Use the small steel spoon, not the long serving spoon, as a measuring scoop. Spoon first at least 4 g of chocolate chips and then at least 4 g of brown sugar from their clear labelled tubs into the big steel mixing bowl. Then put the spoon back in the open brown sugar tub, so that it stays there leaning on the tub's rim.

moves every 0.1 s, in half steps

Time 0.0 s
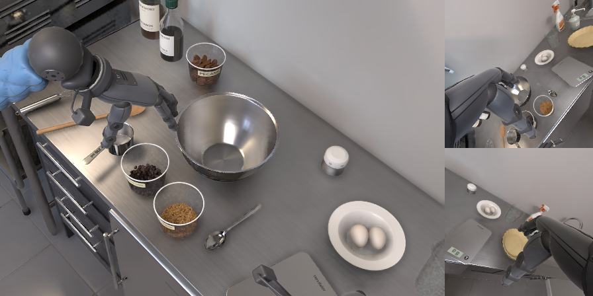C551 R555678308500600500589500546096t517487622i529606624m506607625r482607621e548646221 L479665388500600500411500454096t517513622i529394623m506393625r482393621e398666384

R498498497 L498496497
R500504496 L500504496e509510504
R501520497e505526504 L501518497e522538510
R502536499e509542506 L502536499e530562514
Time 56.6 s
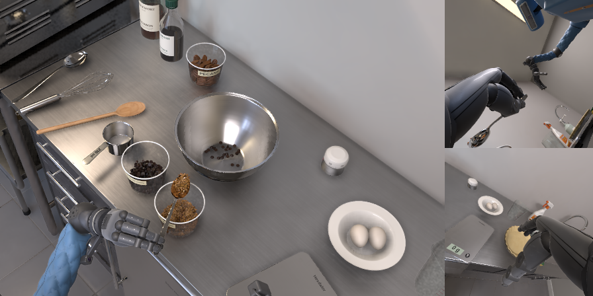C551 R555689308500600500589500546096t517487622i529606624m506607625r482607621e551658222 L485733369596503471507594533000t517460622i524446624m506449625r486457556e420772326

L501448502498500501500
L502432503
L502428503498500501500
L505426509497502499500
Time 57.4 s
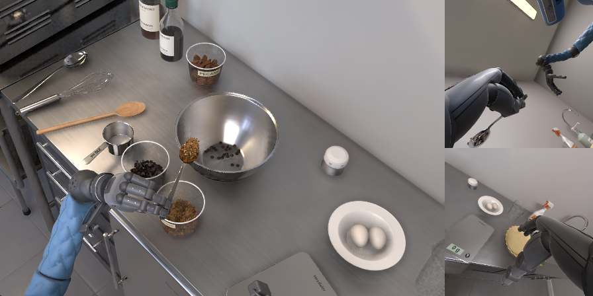C551 R555689308500600500589500546096t517487622i529606623m506607625r482607621e551658222 L489706376595503470506596529000t517460622i524446624m506449625r486457556e423767343

L535470558494500501500
L540478565492498502500
L542482568494498501500
L543484567492500502500
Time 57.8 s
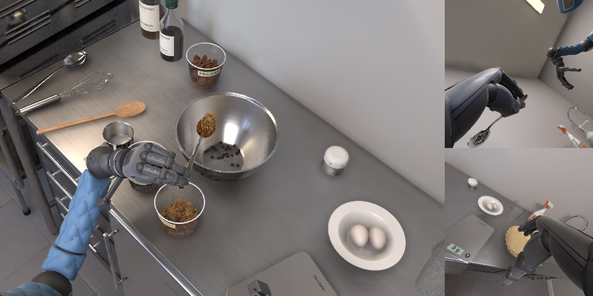C551 R555689308500600500589500546096t517487622i529606623m506607625r482607621e551658221 L498701391595503469505597524000t517460622i524446624m506449625r486457556e430760355

L541486564490500504500
L535488558487498506500
L528488549484498508500
L520488537480500510500
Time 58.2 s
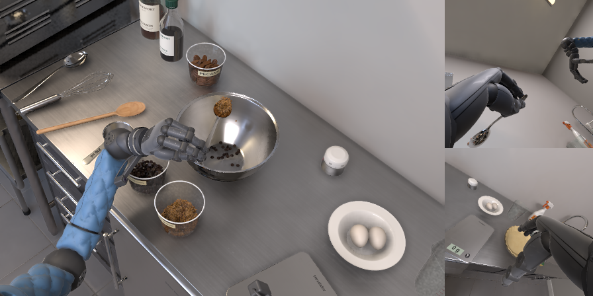C551 R555689308500600500589500546096t517487622i529606623m506607625r482607621e551658221 L506699404595503469501599515000t517460622i524446624m506449625r486457556e436753363

L514488527477500512500
L509490523471500513500e486494508
L507492519467500515500
L504492518467500515500
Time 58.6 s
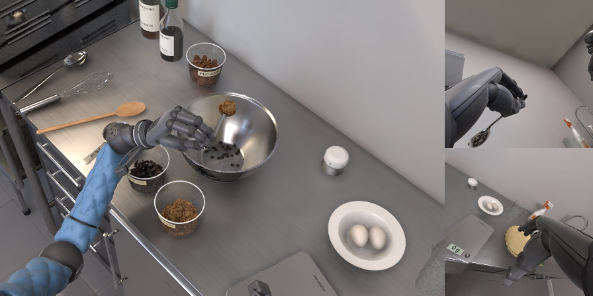C551 R555689308500600500589500546096t517487622i529606623m506607625r482607621e551658221 L509698411594506467490599491000t517460622i524446624m506449625r486457556e434751366

L507494519467502515500
L507494524466502514500
L507496526466502514500
L507498526467502515500
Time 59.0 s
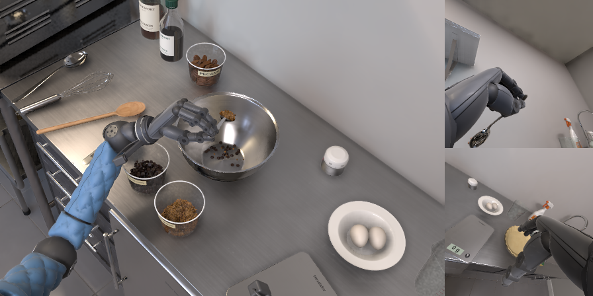C551 R555689308500600500589500546096t517487622i529606623m506607625r482607621e551658221 L511697417593507463479592466000t517460622i524446624m506449625r486457556e430749368

L508500528466502514500
L510504531466502514500
L509506534466502514500
L509508534467502511500
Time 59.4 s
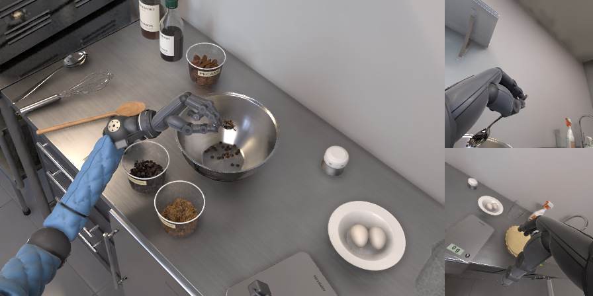C551 R555689308500600500589500546096t517487622i529606624m506607625r482607621e551658221 L513699423591507459470579447000t517460622i524446624m506449625r486457556e427746371

L509508534467500511500
L508504525471498511500
L502496515475496508500e478486511
L493486497480492503500e466496502
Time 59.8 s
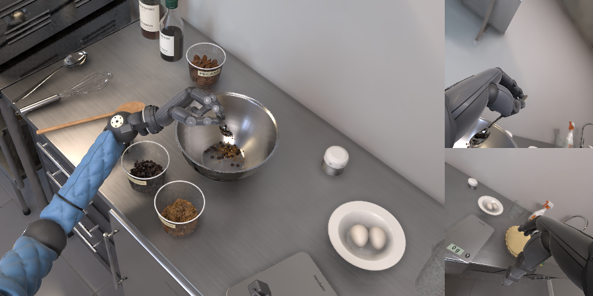C551 R555689308500600500589500546096t517487622i529606624m506607625r482607621e551658221 L515701431591504458464560428000t517460622i524446624m506449625r486457556e424742374

L484474477488490500500e456506494
L476464454495490499500
L469456437500490496500
L461458421506492494500
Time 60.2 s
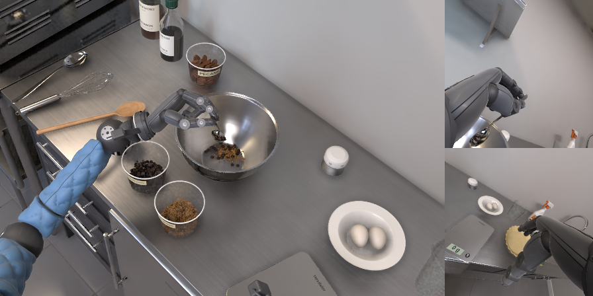C551 R555689308500600500589500546096t517487622i529606623m506607625r482607621e551658221 L510694423594500465471556422000t517460622i524446624m506449625r486457556e411744371

L456464412509494495500
L455476408509496495500
L454490406507496496500
L454508409506494494500e431514448
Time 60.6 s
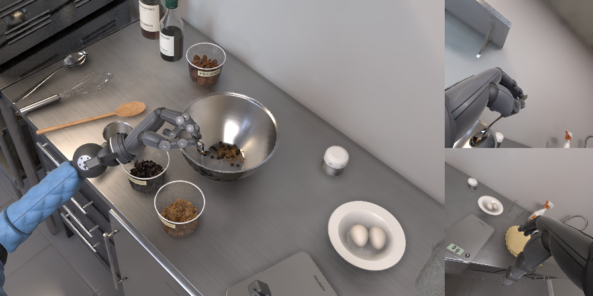C551 R555689308500600500589500546096t517487622i529606624m506607625r482607621e551658221 L501689404595499470477561424000t517460622i524446624m506449625r486457556e394745364

L455520411507494493500e445528433
L459534417507492493500e471554414
L465544428506490491500e504580392
L473556444509492492500e545598374
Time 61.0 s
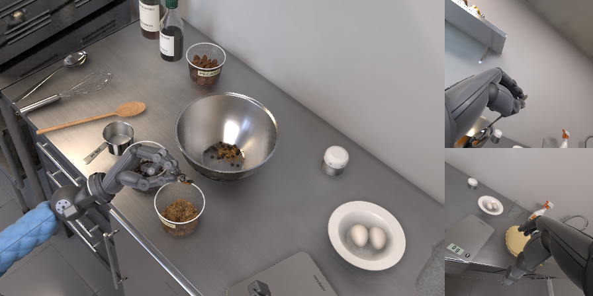C551 R555689308500600500589500546096t517487622i529606623m506607625r482607621e551658221 L492697386597495476485565426000t517460622i524446624m506449625r486457556e385754346

L481566458512494493500e576594367
L488572470515498493500e584574381
L493572481515500493500e577548404
L495570489516500495500
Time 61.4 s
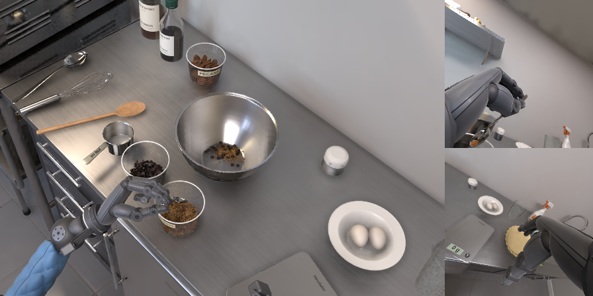C551 R555689308500600500589500546096t517487622i529606624m506607625r482607621e551658222 L489712380598492479491573432000t517460622i524446624m506449625r486457556e401770319

L498564492516500495500
L499556494514500496500
L501548497512500497500
L499538498511502498500
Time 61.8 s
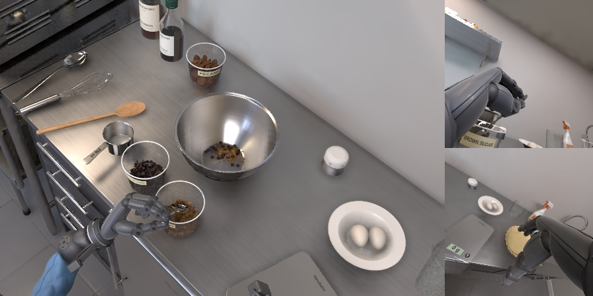C551 R555689308500600500589500546096t517487622i529606623m506607625r482607621e551658222 L489724379597491479494579439000t517460622i524446624m506449625r486457556e412773310

L500532500511502498500
L500526500510500496500
L499522498508500498500
L499510498
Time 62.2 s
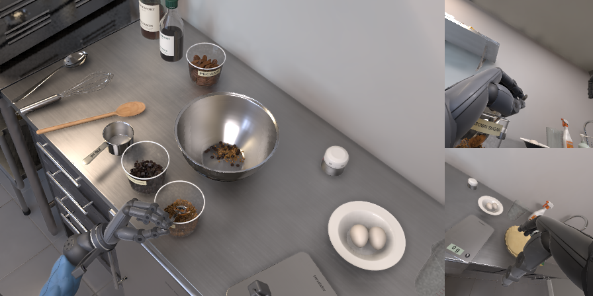C551 R555689308500600500589500546096t517487622i529606624m506607625r482607621e551658222 L489732379597491478496584445000t517460622i524446624m506449625r486457556e416774309

L499500498
hold
hold
hold
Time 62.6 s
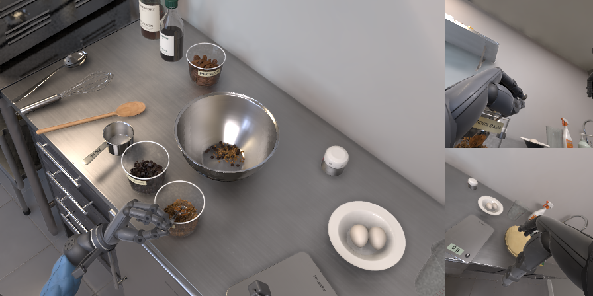C551 R555689308500600500589500546096t517487622i529606623m506607625r482607621e551658222 L489733379597491478495584446000t517460622i524446624m506449625r486457556e416774310

hold
hold
hold
hold
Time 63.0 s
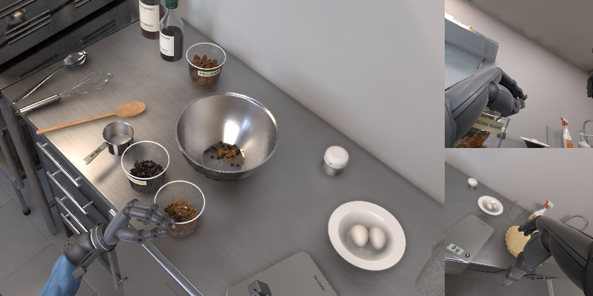C551 R555689308500600500589500546096t517487622i529606623m506607625r482607621e551658222 L489733379597491478495584446000t517460622i524446624m506449625r486457556e416774310

hold
Lt503473487i498519490m500514492
Lt501488496i499508497m500506497
Lt500501500i500499500m500499500
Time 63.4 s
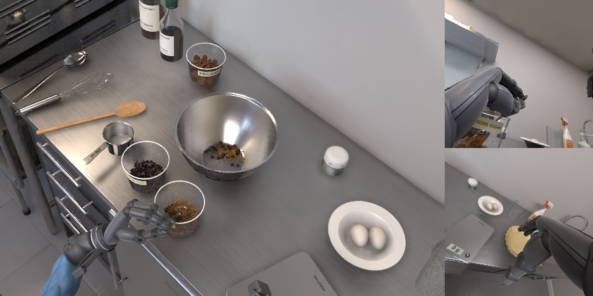C551 R555689308500600500589500546096t517487622i529606623m506607625r482607621e551658222 L489733379597491478495584446000t517461623i524446624m506449625r486457556e416774310

hold
Lt500501500i500498500m500498500
Lt500501500i500498500m500498500
Lt500504500i500496500m500495500
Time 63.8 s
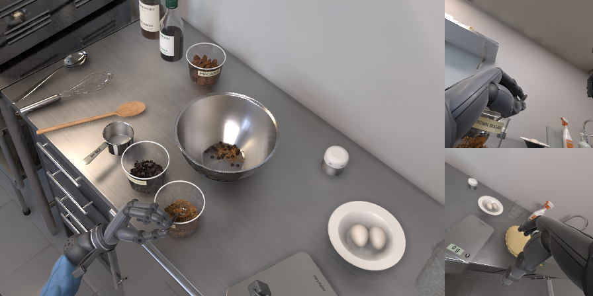C551 R555689308500600500589500546096t517487622i529606623m506607625r482607621e551658222 L489732379597491478495584446002t517463623i524443625m506446625r486457556e416774310

Lt500511500i501489500m500487500r500501505
Lt500516500i501485500m500483500r500503506
Lt500518500i502482500m500481500r500502507
Lt499518500i502482500m500482499r500501506
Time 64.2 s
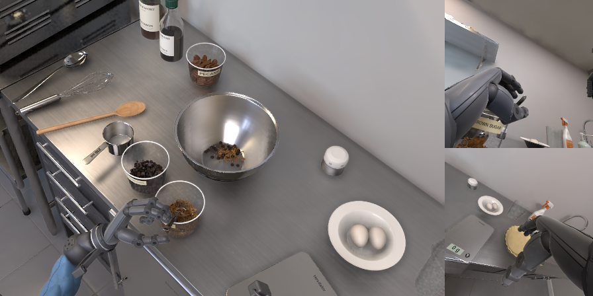C551 R555689308500600500589500546096t517487622i529606624m506607625r482607621e551658222 L489732379597491478495584446038t517480623i526425625m506427625r487459563e416774310

Lt499518500i502482500m500482499
Lt500519500i502483500m500482500r500500503
Lt500519500i501486500m500482500
Lt501517499i501486500m500482500
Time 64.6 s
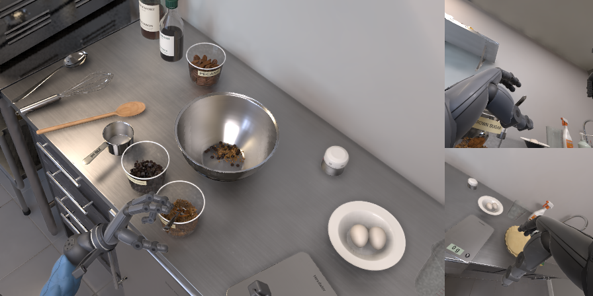C551 R555689308500600500589500546096t517487622i529606623m506607625r482607621e551658222 L489732379597491478495584446083t517504624i528405625m506404625r487459566e416774310

Lt500512499i501490500m500486500
Li501493499
Lt500503499i500496499
hold
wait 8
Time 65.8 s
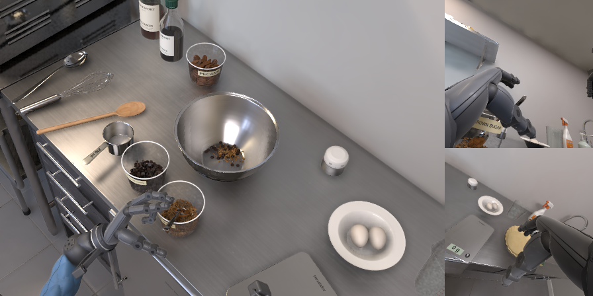C551 R555689308500600500589500546096t517487622i529606624m506607625r482607621e551658222 L489732379597491478495584446096t517513622i529395624m506393625r487459566e416774310

L490498499
L482498502
L473496505
L466490506
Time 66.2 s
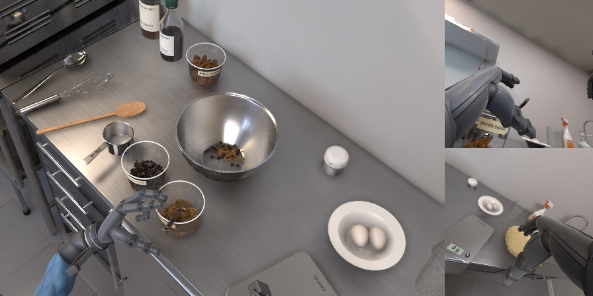C551 R555689308500600500589500546096t517487622i529606623m506607625r482607621e551658222 L484732380597491478495584446096t517513622i529395624m506393625r487459566e414774310

L458480507
L451468509
L447460509e461492517
L447456509
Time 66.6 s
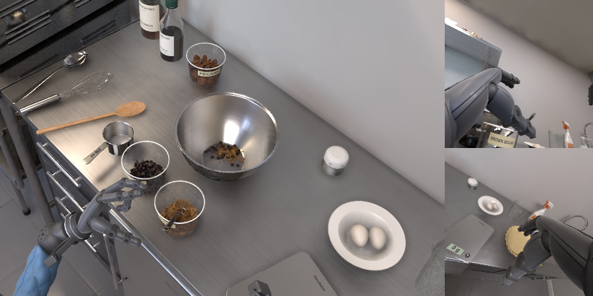C551 R555689308500600500589500546096t517487622i529606623m506607625r482607621e551658222 L474726383597491478495584446096t517513622i529395624m506393625r487459566e407772312

L453458508
L462464507
L476476503
hold
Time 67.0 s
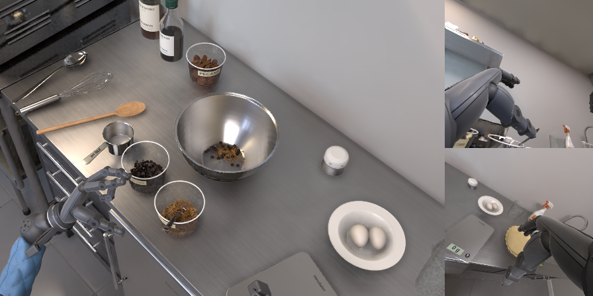C551 R555689308500600500589500546096t517487622i529606623m506607625r482607621e551658222 L467720384597491478495584446096t517513622i529395624m506393625r487459566e402771315

L499496498
hold
hold
hold
hold
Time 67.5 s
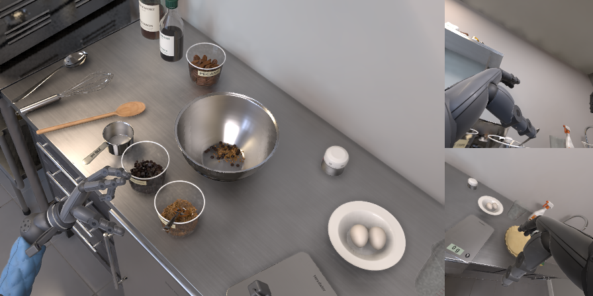C551 R555689308500600500589500546096t517487622i529606624m506607625r482607621e551658222 L467720384597491478495584446096t517513622i529395624m506393625r487459566e402771315

hold
hold
hold
hold
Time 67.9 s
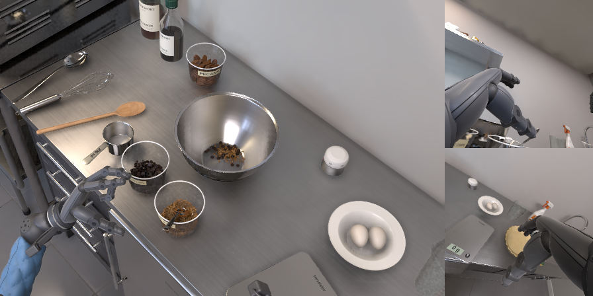C551 R555689308500600500589500546096t517487622i529606623m506607625r482607621e551658222 L467720384597491478495584446096t517513622i529395624m506393625r487459566e402771315

hold
hold
hold
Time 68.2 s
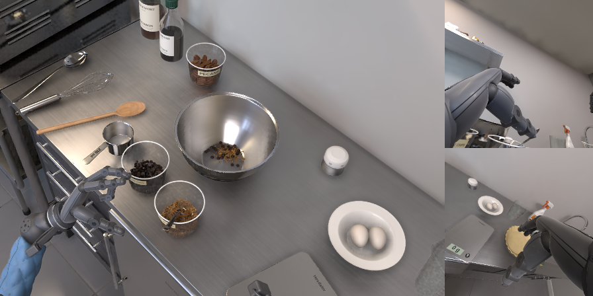C551 R555689308500600500589500546096t517487622i529606623m506607625r482607621e551658222 L467720384597491478495584446096t517513622i529395624m506393625r487459566e402771315

hold
hold
hold
hold
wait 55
done
